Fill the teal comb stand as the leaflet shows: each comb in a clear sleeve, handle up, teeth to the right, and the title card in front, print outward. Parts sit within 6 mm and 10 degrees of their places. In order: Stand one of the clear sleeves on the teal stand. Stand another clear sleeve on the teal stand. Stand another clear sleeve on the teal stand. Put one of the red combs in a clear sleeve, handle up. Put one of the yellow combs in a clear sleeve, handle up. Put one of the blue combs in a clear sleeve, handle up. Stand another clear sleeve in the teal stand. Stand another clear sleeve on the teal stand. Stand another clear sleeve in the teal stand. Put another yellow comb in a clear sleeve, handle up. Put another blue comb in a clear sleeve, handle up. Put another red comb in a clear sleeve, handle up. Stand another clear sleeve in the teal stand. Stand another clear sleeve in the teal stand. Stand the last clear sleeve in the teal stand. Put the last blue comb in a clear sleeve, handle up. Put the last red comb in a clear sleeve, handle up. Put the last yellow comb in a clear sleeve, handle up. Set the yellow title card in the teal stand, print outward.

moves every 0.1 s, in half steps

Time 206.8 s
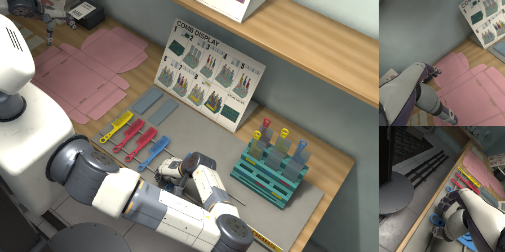C554 R494804409498600497415500553044t515517625i524576626m506576625r490541566l479539560e530720328 L394742528500600500438500421096t515512623i521394624m504394625r487393622l472396602e301692479

R497514501t500506500i500495500m500495500
R497528501
R498530499t500505500i500495500m500495500
R500520500t500505500i500494500m500495500
R500510500t500504500i500494500m500495500
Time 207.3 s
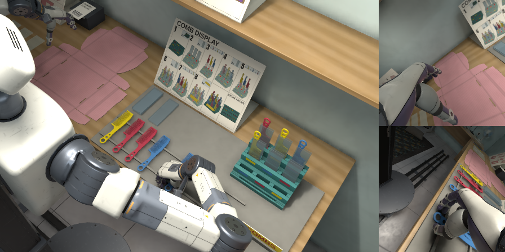C554 R494809409498600497415500553030t515524625i524569626m506569625r490541566l479539560e529722329 L394742528500600500438500421096t515512623i521394624m504394625r487393622l472396602e301692479

Rt500505500i500494500m500495500
Rt500505500i500494500m500495500
Rt500505500i500494500m500495500
R500500500t500500499i500499500m500495500
Rt500502499i499497499m500499499
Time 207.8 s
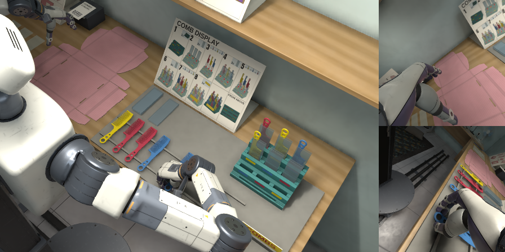C554 R494809409498600497415500553021t515527625i524563626m506563626r490541566l479539560e529722330 L394742528500600500438500421096t515512623i521394624m504394625r487393622l472396602e301692479

Rt501509498i499495499m500498499l500501499
Rt501516496i499493498m500496498r500500497l501500497
Rt502519495i499491497m500493497l501500497
R500498500t502517495r500500497l501501497
R500490500r500500497l501501497
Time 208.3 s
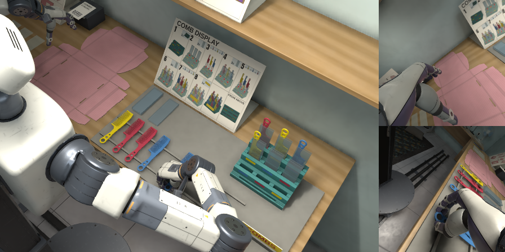C554 R494809409498600497415500553018t515529624i524562626m507563625r490541562l479540556e529722330 L394742528500600500438500421096t515512623i521394624m504394625r487393622l472396602e301692479

R500482500501500503500
R499476497507506508500r500500497l500500498
R499474493514514517500
R505468487521522528500r500501497l500500498
R510458485528528533500
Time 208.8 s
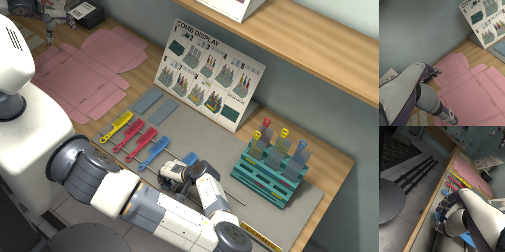C554 R493802408485598509422483561018t515530624i524562625m507563625r490541558l479540553e528719323 L394742528500600500438500421096t515512623i521394624m504394625r487393622l472396602e301692479

R520450484530532537500
R527444483534534539500r500501498l500501499
R536438483534536541500
R544432483537538545500
R558422481540540549500r500501499l500501499
